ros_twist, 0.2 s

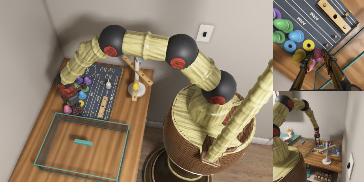R 700 79 54, 1 0 -100, -83 55 -1, 41. Base. Camera 147 593 1236, 19 -53 -83, -93 -35 1

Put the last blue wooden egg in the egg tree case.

twist: {linear: {x: 0.001, y: 0.000, z: 0.026}, angular: {x: 0.00, y: 0.00, z: 0.00}}
gripper: {position: 0.041}
cmd_vel: {linear: {x: 0.000, y: 0.000}, angular: {z: 0.00}}
